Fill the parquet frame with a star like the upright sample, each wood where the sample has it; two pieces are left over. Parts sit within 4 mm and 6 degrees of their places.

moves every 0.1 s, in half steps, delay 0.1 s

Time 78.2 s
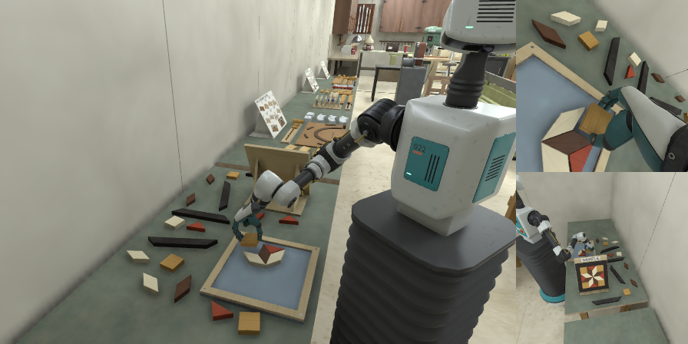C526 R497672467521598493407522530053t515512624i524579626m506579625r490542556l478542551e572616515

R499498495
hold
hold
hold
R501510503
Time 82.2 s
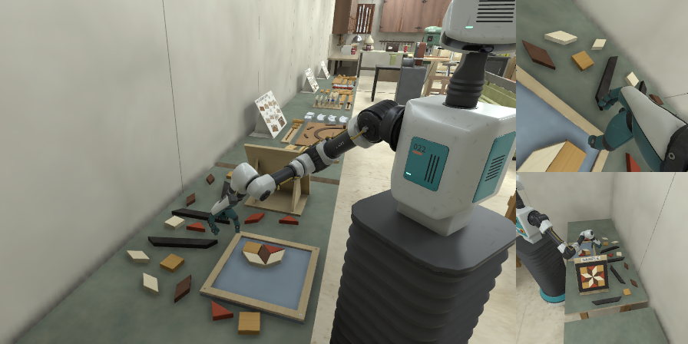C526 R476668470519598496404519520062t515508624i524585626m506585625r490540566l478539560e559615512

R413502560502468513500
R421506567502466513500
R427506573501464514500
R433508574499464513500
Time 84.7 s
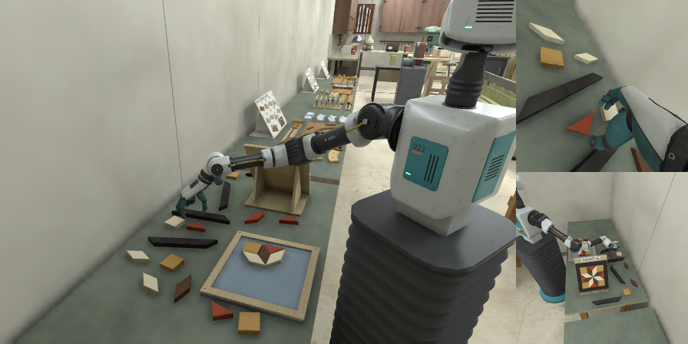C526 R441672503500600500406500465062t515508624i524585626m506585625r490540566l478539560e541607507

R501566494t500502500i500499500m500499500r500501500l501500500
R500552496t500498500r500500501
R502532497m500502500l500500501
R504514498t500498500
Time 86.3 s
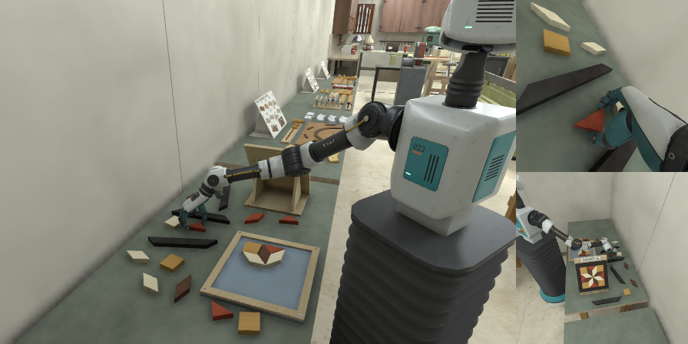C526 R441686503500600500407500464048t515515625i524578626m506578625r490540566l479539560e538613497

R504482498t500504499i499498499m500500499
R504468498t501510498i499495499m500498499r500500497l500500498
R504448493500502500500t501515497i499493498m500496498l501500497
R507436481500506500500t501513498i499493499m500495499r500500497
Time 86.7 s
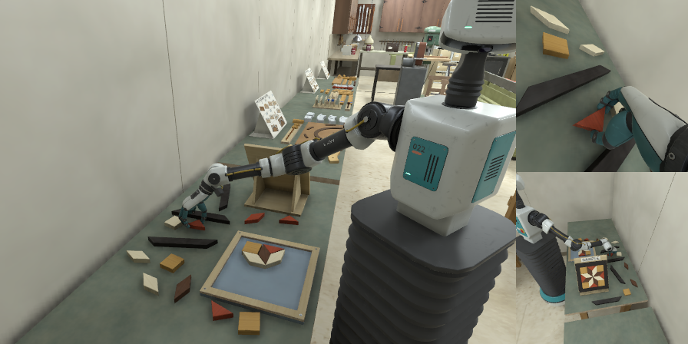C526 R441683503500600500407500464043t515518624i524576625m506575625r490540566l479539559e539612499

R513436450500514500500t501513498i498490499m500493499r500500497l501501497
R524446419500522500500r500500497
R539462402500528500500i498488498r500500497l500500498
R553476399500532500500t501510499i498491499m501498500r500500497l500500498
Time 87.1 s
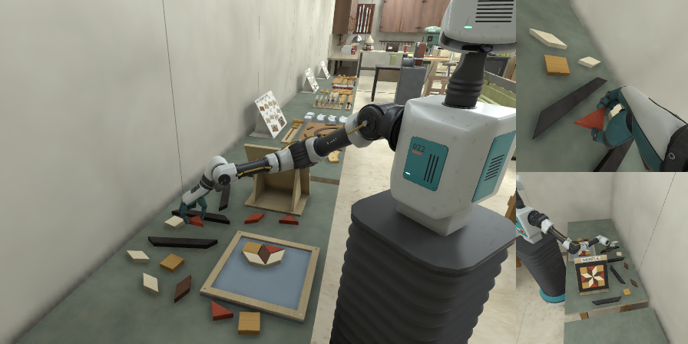C526 R444671492500600501403500474036t515521624i525575626m505570624r490540561l479540555e545610507

R568490405497534501500t501507499i498493499m501500500l500500498
R580498415497532501500t501505499i498494499m501501500r500501497l500501498
R591502428498532499500t500503500i498494499m502502501r499501499
R599504438500530500500t500502500i498495499r499502500l500501500
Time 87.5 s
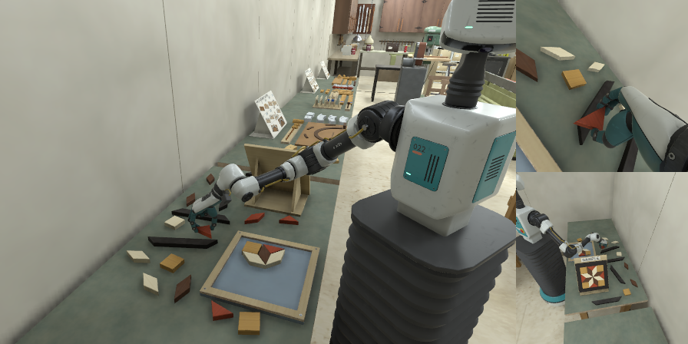C526 R458670475499600500400500496037t515521624i525575626m505571624r491540558l479540553e555616509

R605504448500528500500t500501500m501502501r500501502l500500502
R609506457501526498500i498496499r500500503
R611508466499526497500m501503500l501499503
R612510471499524497500t500501500r500500503
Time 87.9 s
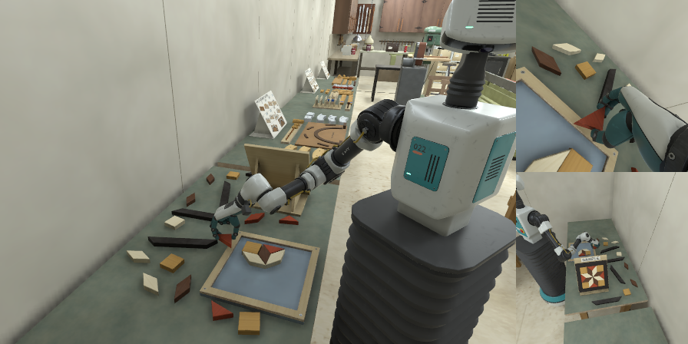C526 R476671466499600501401499513038t515520624i525575626m505571625r490541560l478541554e569624507

R613512478499522497500t500502500r500500502l500499502
R612512483501520498500t500504499i498494499m501501500
R596510487501516498500t500506499r500500499l500500499
R575508491501512498500r500500497l501501498
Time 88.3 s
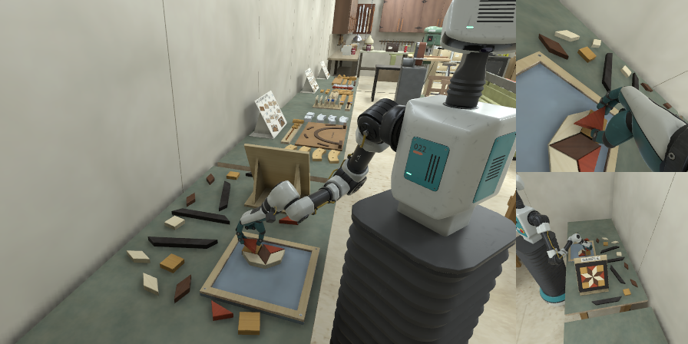C526 R500673462499600500405499530038t515520624i525575625m505571624r490541562l478539557e588631501

R545506494501508498500t501506499i498493499m501500500
R521504496r500500497l500501498
Rr500501498l500500498
Rl500501498
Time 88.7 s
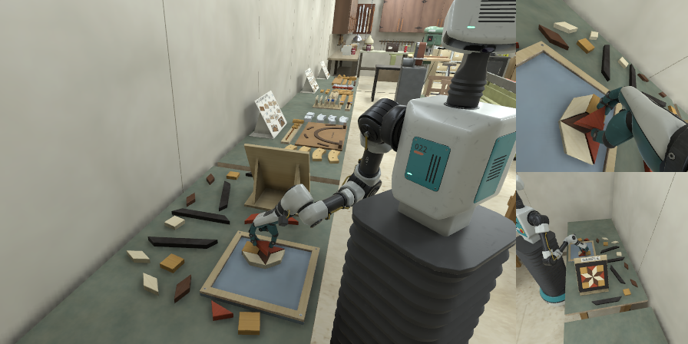C526 R509674462500600501406500535038t515521624i525575626m505571624r490541559l479541554e600634495

hold
Rr499501499
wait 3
R498498496
R495500497
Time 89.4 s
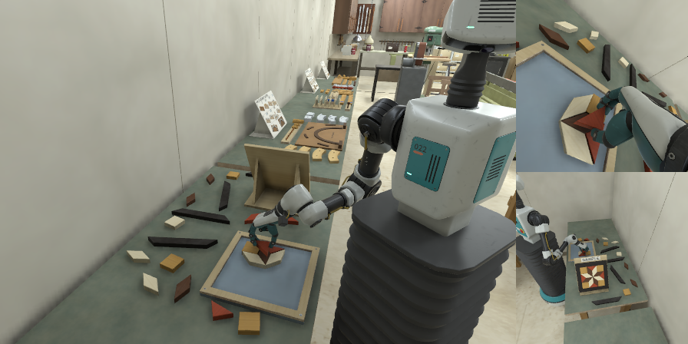C526 R509674461500600501406500535038t515521624i525575626m505571624r490542558l478542552e600634495

hold
R499498497
hold
hold
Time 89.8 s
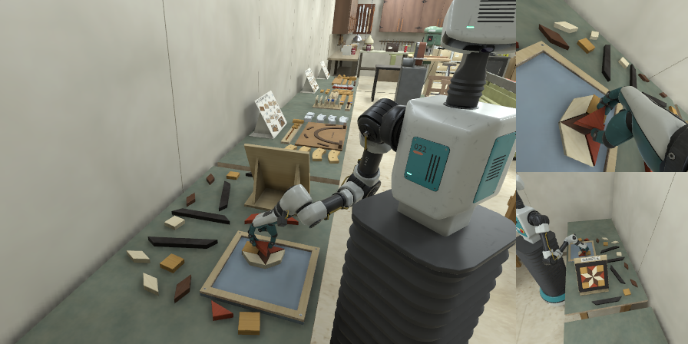C526 R508675461500600501406500535038t515521624i525575626m505571624r490542558l478542552e599634495

B499499503
B497497511
B494494523
B490490537
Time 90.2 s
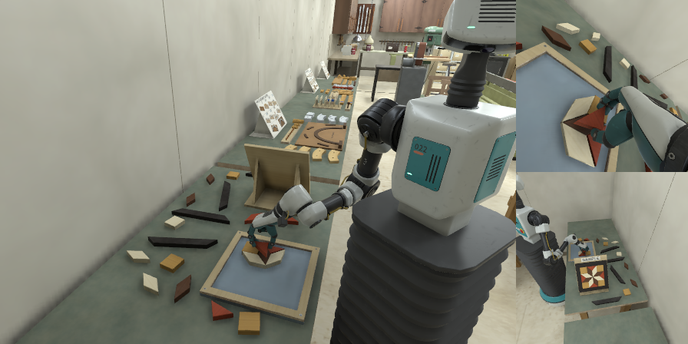C526 R508675460500600501406500533038t515521624i525575626m505571624r490542558l478542552e599634496

B486486549
B484484559
B482481567
B481479573
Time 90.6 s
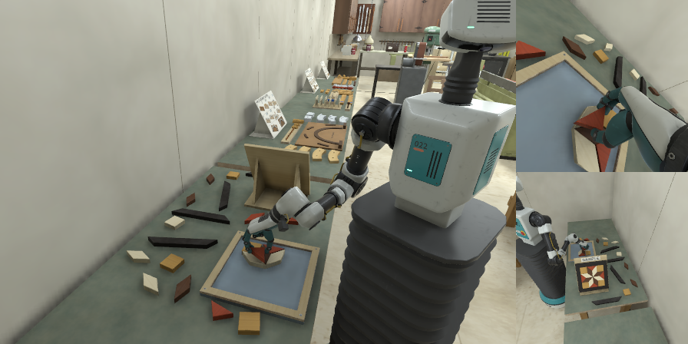C526 R505675453500600501402500521038t515521624i525575626m505571624r490542558l478542552e590634501

B480479576
B480479577
B480479576
B481480572
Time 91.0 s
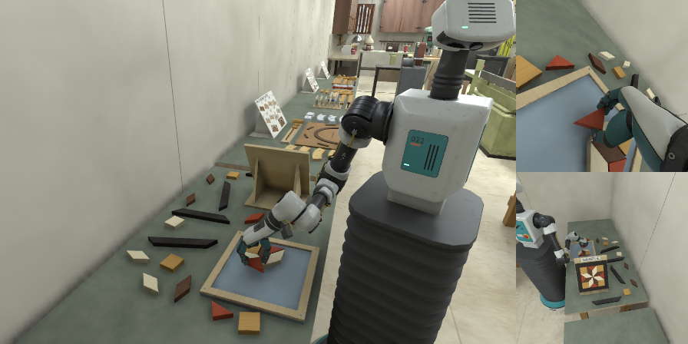C526 R501675441500600501400500499038t515521624i525575626m505571624r490542558l478542552e574634505

B483482565
B485484556
B487487545
B491491533
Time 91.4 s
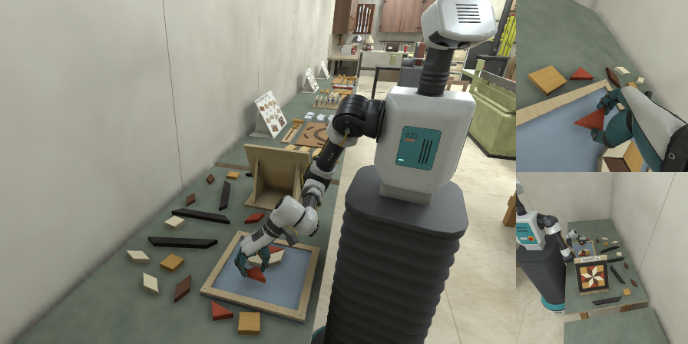C526 R501675428500600501403500478038t515521624i525575626m505571624r490542558l478542552e560634506

B495495520
hold
hold
hold
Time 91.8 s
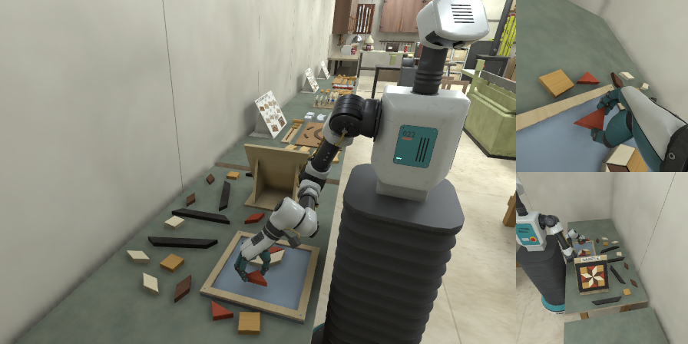C526 R501675425500600501404500473038t515521624i525575626m505571624r490542558l478542552e555634506

hold
hold
R503498499
R505498499498500499500
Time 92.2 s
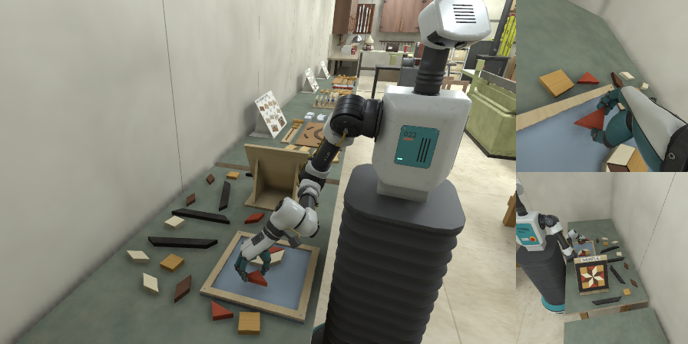C526 R501675425500600500404500473038t515521624i525575626m505571624r490542558l478542552e555634506

hold
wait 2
R501498498
hold
hold
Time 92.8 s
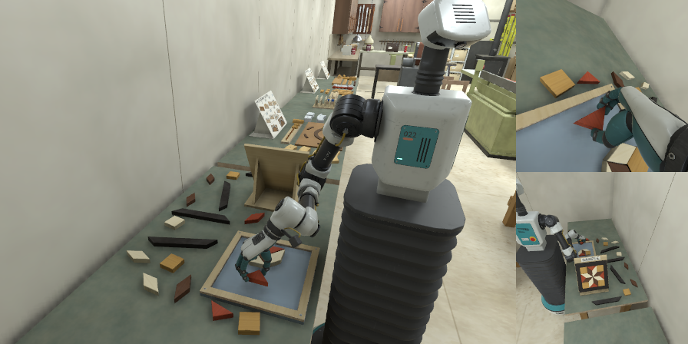C526 R502675425500600500404500473038t515521624i525575626m505571624r490542558l478542552e555633507

hold
R503508499502498501500
R506520501
R506530501
R504530498499498502500
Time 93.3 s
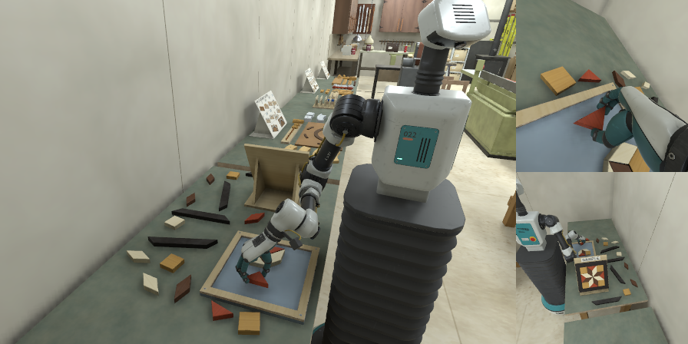C526 R502677426500600500404500472038t515521624i525575625m505571624r490542558l478542552e556634507

R501524498
R501518498t499505499m501500501
R501510498
R502506497
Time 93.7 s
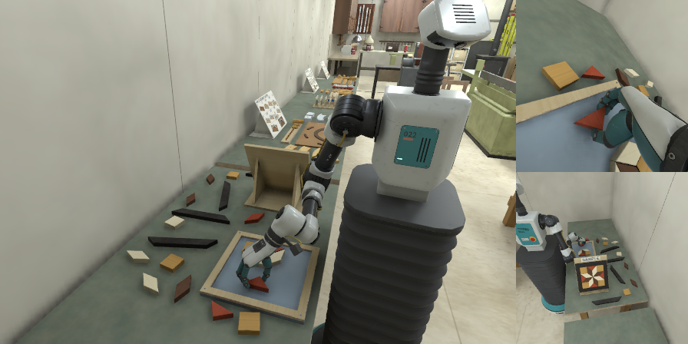C526 R502682426499600500404499471038t515521624i525575625m505571625r490542558l478542552e559634507

Rt501505499
Ri498494499
Rt501504500m501501500r500500501l500499501
hold
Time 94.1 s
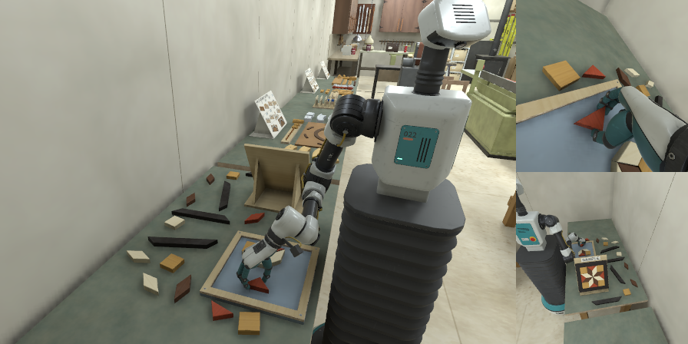C526 R502683426499600500404499471038t515520624i525575625m505571625r490542558l478542552e560635506

hold
Rt500502499i499497499m501500500
Rt500500499i500501500m500500501r500500499l500501499
Rt500498500i500502500m500502500
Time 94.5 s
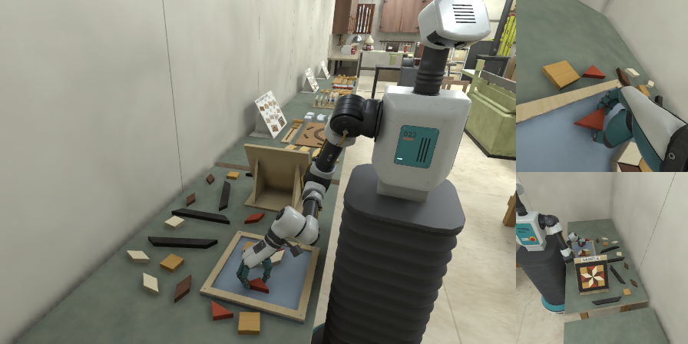C526 R502683426499600500404499471038t515520624i525575625m505571625r490542559l478541553e560635506

Rt500496500i500504500m500505500
Rt500492500i499507500m500511500r500500502l500500501
Rt500494500i498507500m501512500r500500503
Ri499503500m501507500r500500504l501498504
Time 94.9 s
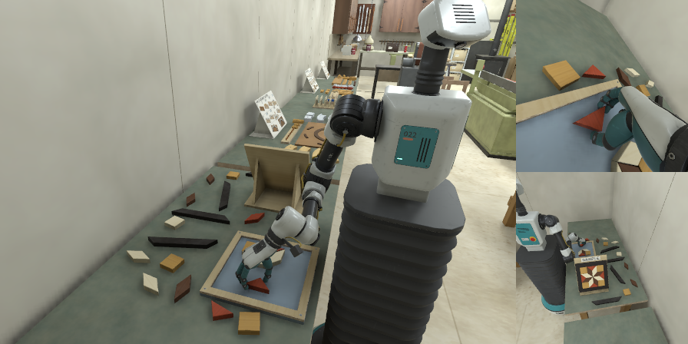C526 R502683426499600500404499471051t514514624i525582625m505579625r490542559l478541553e560635506

Ri499499500m501501500r500500503l501499503
Rr500498504
Rr500498504l500500502
R499490497
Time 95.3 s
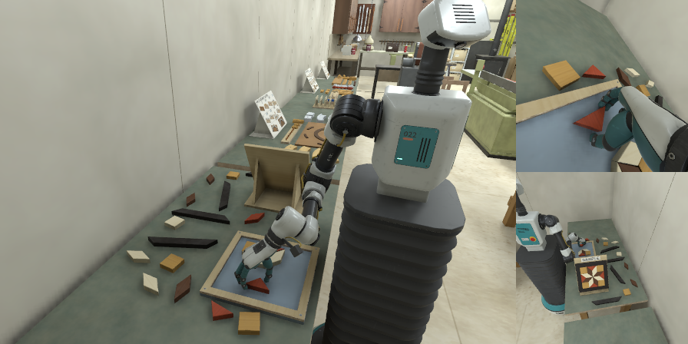C526 R502683426499600500404499471055t514512624i524582625m506582625r490541564l478540556e560635506

R499478497l500500502
R498462496
R491446492l501500501
R468438483500498500500
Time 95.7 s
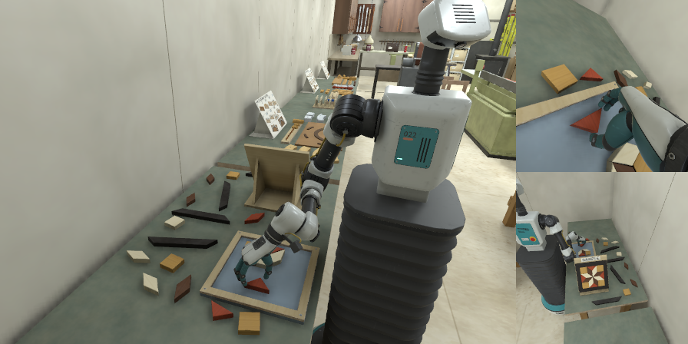C526 R502679426499600500404499471055t514512624i524582625m506582625r490540566l478540558e558634507

R437442470500492500500
R410456463501488498500l500499501
R396470464501482498500
R391484473500478500500
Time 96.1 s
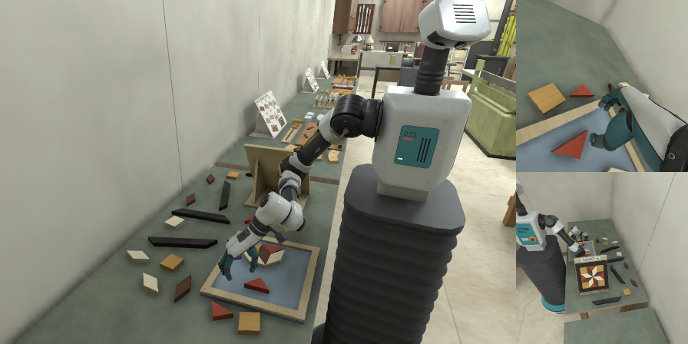C526 R488669420500600500406500466055t514512624i524582625m506582625r490540566l478539559e536626507

R388494481500474500500
R388500490500472500500
R386500496500468500500
R388504506499464502500
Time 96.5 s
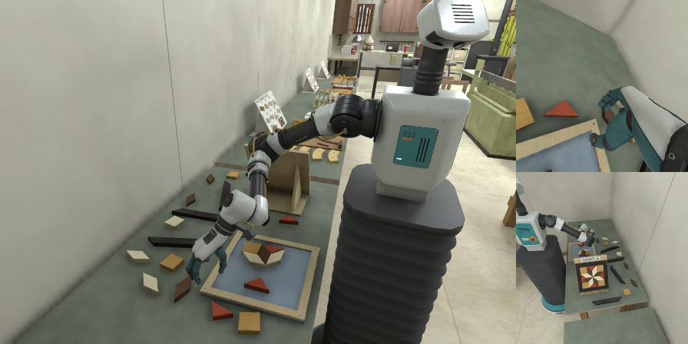C526 R466668417500600500414501449055t514512624i524582625m506582625r490540566l478539560e510604506

R389504511499462502500
R397506518499462502500
R410504519499466502500
R421506521499468502500
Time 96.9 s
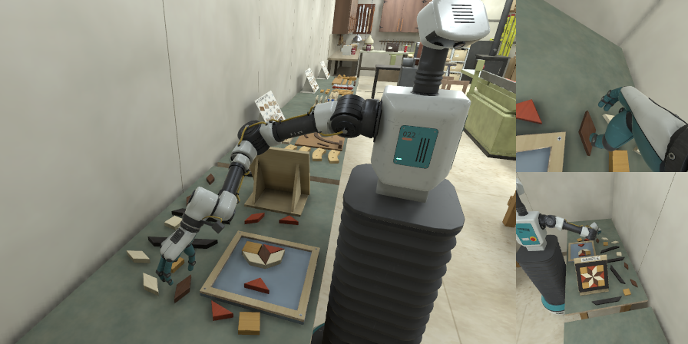C526 R444669419500600500429501429055t514512624i524582625m506582625r490540566l478539560e501592502

R430506521499472502500
R433506523499472502500
R436504522502472501500
R444504520502472501500
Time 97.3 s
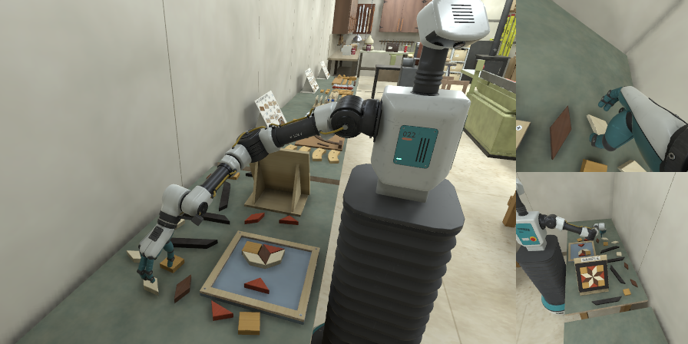C526 R431671423500600500442500418055t514512624i524582625m506582625r490540566l478539560e500597496

R456504516500476500500
R475502511499484502500
R492500505
R501496503
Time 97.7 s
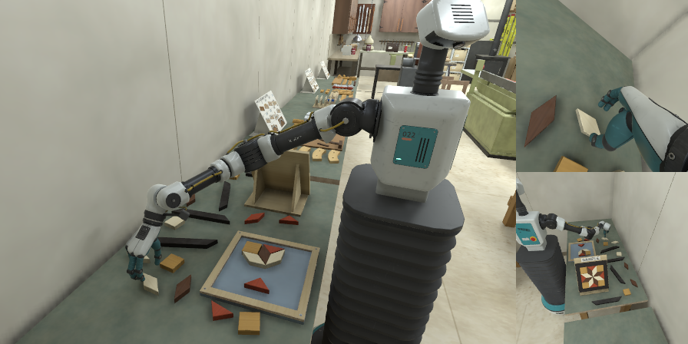C526 R421672426500600499456499410055t514512624i524582625m506582625r490540566l478539560e499602485

R503496502502500501500
hold
hold
hold
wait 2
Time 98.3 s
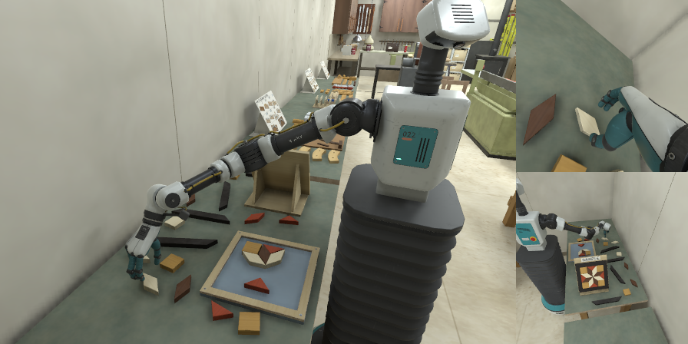C526 R421672427500600500456500410055t514512624i524582625m506582625r490540566l478539560e499602485

R506494501
R505492503
hold
hold
hold
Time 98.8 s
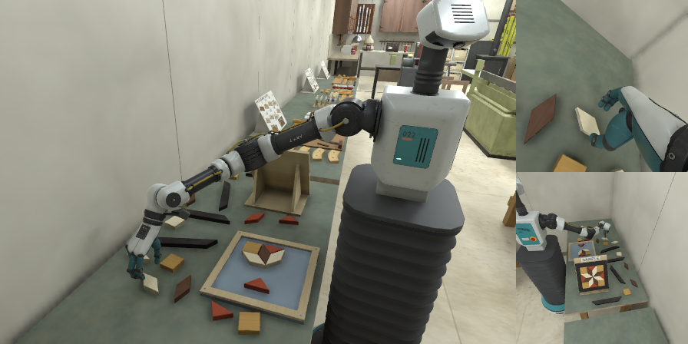C526 R421672427500600500456500410055t514512624i524582625m506582625r490540566l478539560e499601485

R503526499t501501500
R503556499500498500500t501505500i500498500m500498500
R506568497t500502500
R505554496t500505500i500497500m500497500
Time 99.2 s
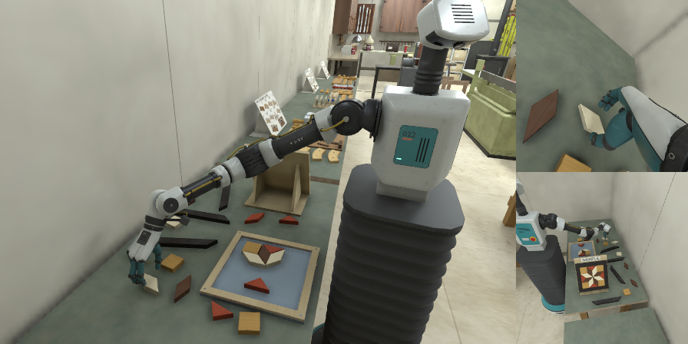C526 R421679427500600500457500410052t515514624i524581625m506581625r490540566l478539560e500605481

R505532499t500499500i500499500m500499500
R504514500
hold
hold
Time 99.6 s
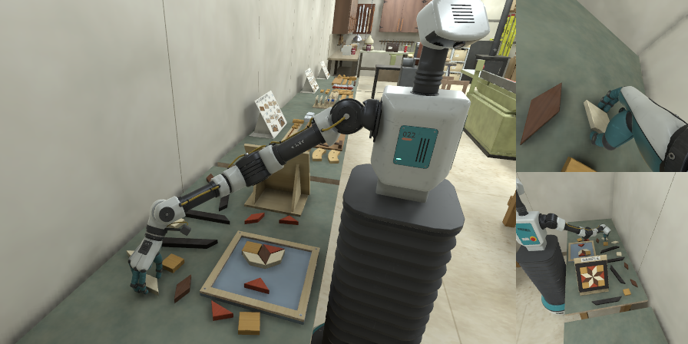C526 R421686427500600500457500410050t515515624i523579625m506579625r490540566l478539560e501609473

hold
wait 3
R506494501
hold
hold
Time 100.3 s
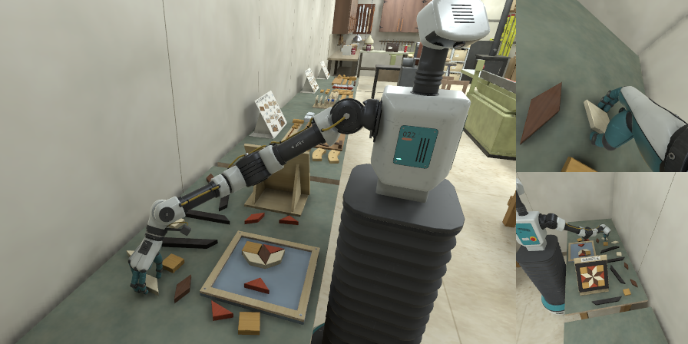C526 R421686427500600500457500410050t515514624i523580625m506579625r490540566l478539560e501609473

R504494500
hold
Rt500506500i500494500m500494500
Rt500502500i500499500m500499500
Rt500507500i500497500m500497500r500500499l501500499
Rt500503500i500495500m500495500r501500500l501500500
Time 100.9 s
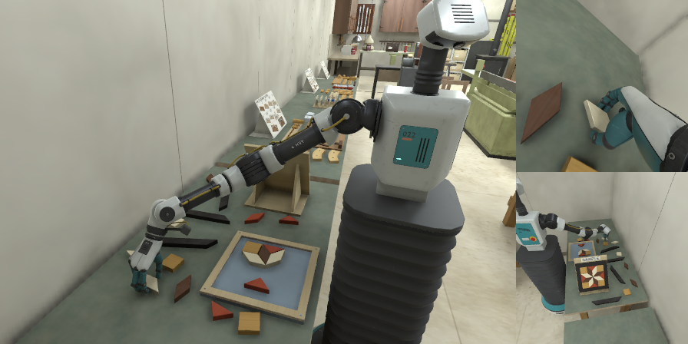C526 R421686427500600500457500410045t515517624i524577626m506576625r490540566l478539560e501609474

Rt500503500i500495500m500495500
Rt500503500i500495500m500495500r500500501
Ri500499500m500499500
Rt501509499i500497499m500498499r499501498l500500498
Rt501514497i499494498m500495498r500500497
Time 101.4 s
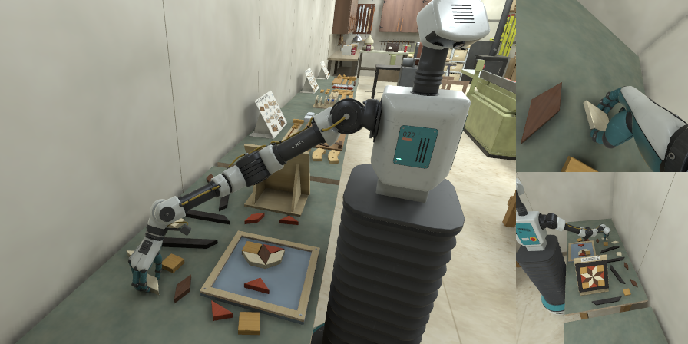C526 R421686427500600500457500410038t515520624i524573626m506573625r490540566l479539559e501609474

Rt501514497r500500497l501500497
Rt501514497i499492499m500493498r500500497
Rr500500497l501501497
Rr500500497
Rr500500497l500500498
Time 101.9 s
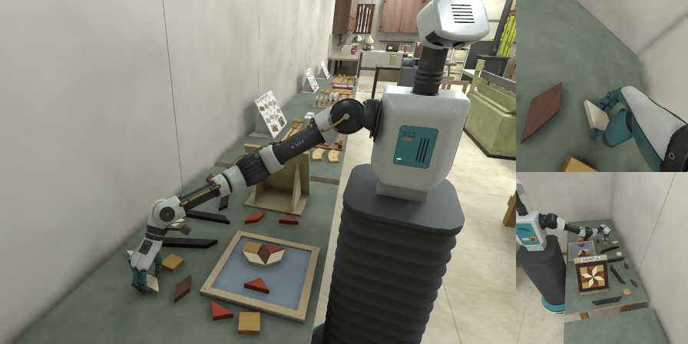C526 R421686427500600500457500410036t515522624i523573625m506573625r490540562l479539556e501609474

R504492500r500501497l500500498
R504482500
R504468500
R507450500500502500500r500501498l500501499
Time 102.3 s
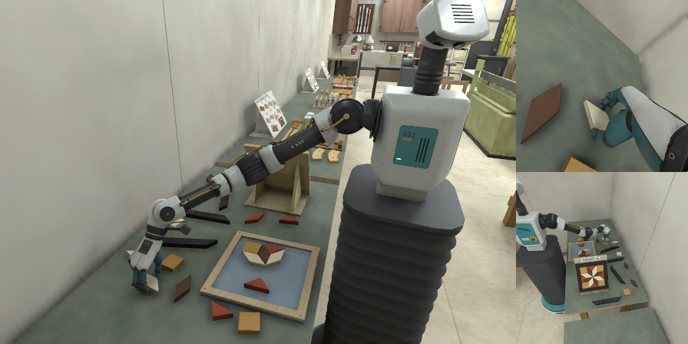C526 R421685427500600500457500410036t515522624i523572626m507573625r490541558l479540553e501609474

R513436501500508500500
R525436501500516500500
R538446499500526500500r499501499l500501499
R546460497500530500500
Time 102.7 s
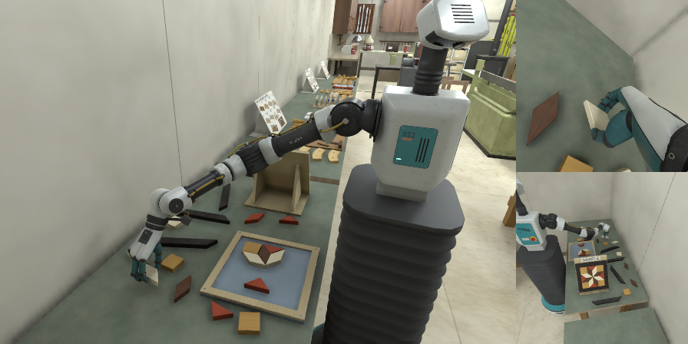C526 R423675427499600500453500412036t515522624i523572626m507573625r490542557l479541552e500603487

R547474495500532500500
R548486493498534499500
R551492493499534497500
R552496494499536497500
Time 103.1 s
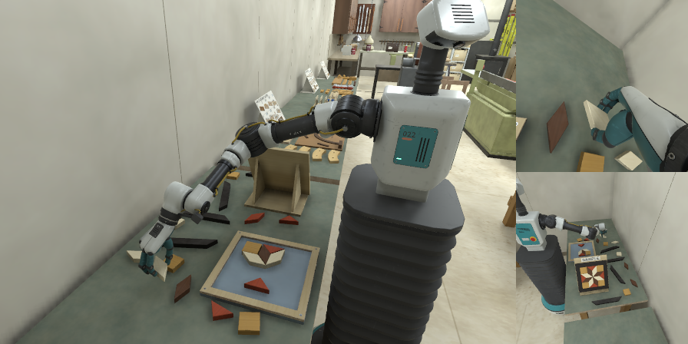C526 R430670427499600501438500422036t515522624i523572626m507573625r490542556l478542551e499592499

R554498495498536499500
R553498497498538499500
R554498495500538500500
R553498497500540500500
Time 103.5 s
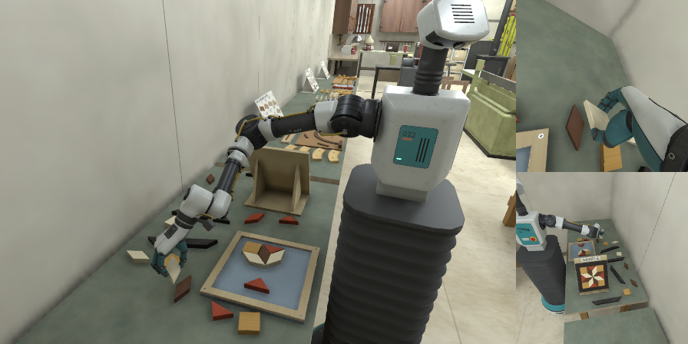C526 R441670425500600500419500442036t515522624i523572626m507573625r490542556l478542551e500587503

R553500497500540500500
R553500497500538500500
R554504495500538500500
R551504495500538500500
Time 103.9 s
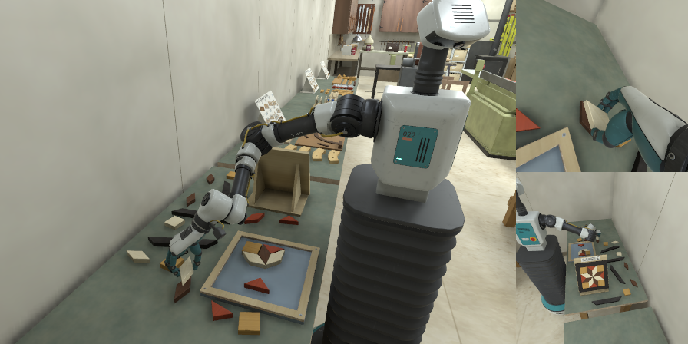C526 R450670425500600500407500462036t515522624i523572626m507573625r490542556l478542551e505596505

R552506494500538500500
R554506495500538500500
R554508495500538500500
R551510495503538499500
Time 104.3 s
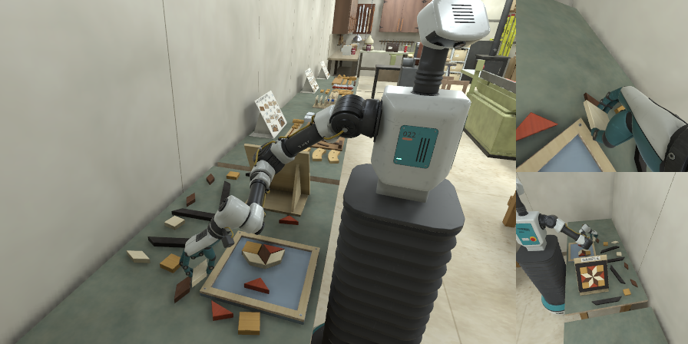C526 R460672424500600500401500488036t515522624i523572626m507573625r490542556l478542551e516615502

R542510495503532499500
R534506494500524500500
R518502497500514500500
R510500499
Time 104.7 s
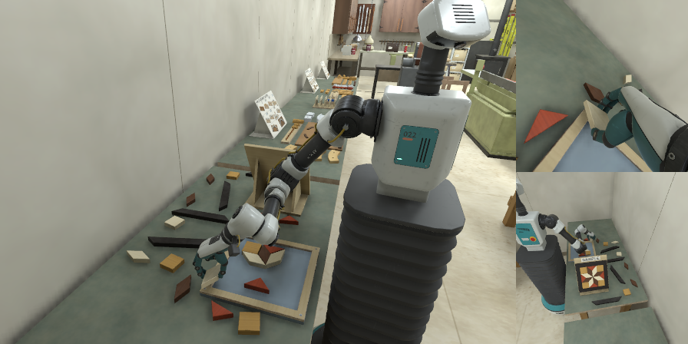C526 R470674424500600500401500513036t515522624i523572626m507573625r490542556l478542551e528629495

hold
hold
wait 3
R499498497
R499500497
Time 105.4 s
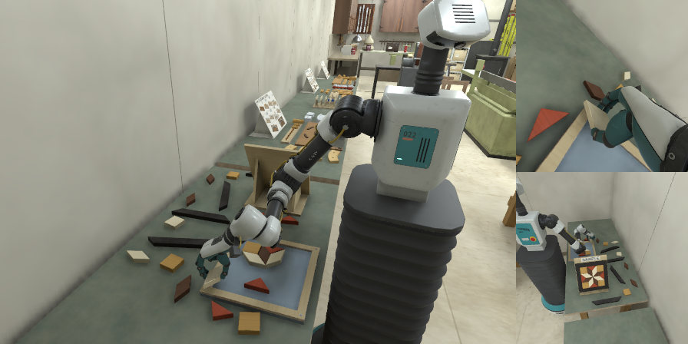C526 R471674424500600500401500516036t515522624i523572626m507573625r490542556l478542551e530630494

R500500496
hold
R501498498
hold
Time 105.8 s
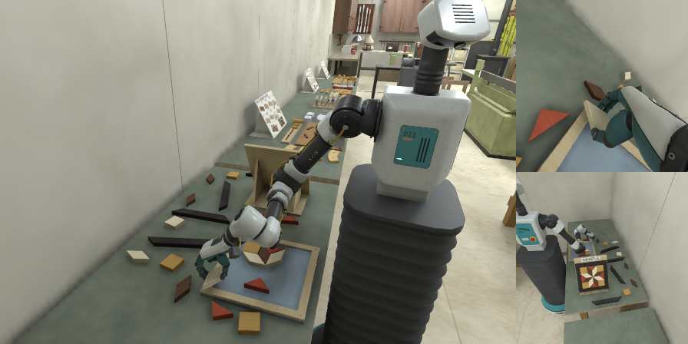C526 R471675423500600500401500515036t515522624i523572626m507573625r490542556l478542551e530630493

B499500501
B492500506
B478500515
B463500526
B451500534
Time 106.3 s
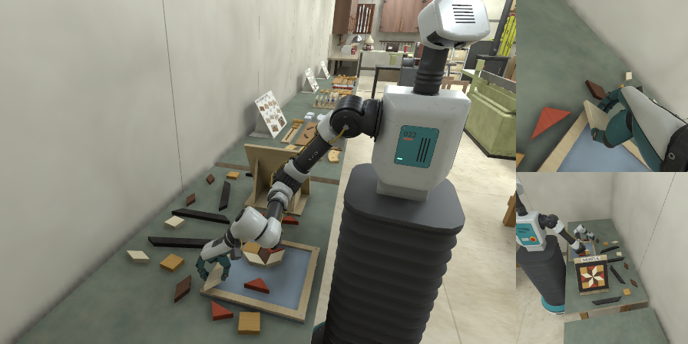C526 R472675423501600501401500514036t515522624i523572626m507573625r490542556l478542551e530630495

B445500538
B447500537
B456500531
B469500522
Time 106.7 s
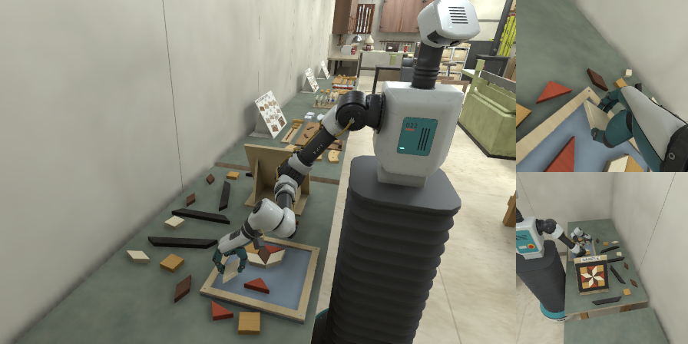C526 R485674431500600500400500503036t515522624i523572626m507573625r490542556l478542551e534630507

B485499511
hold
hold
hold
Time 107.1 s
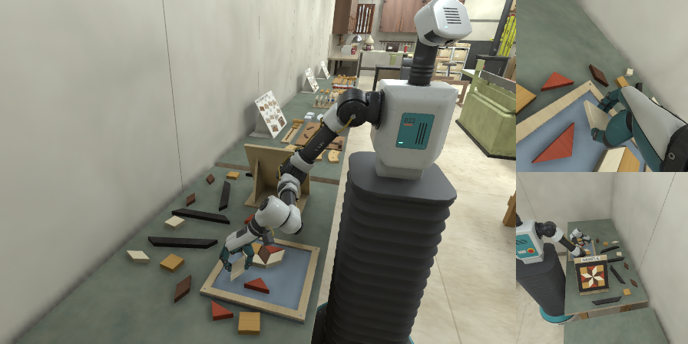C526 R488674433500600500400500499036t515522624i523572626m507573625r490542556l478542551e536631510

hold
hold
hold
hold
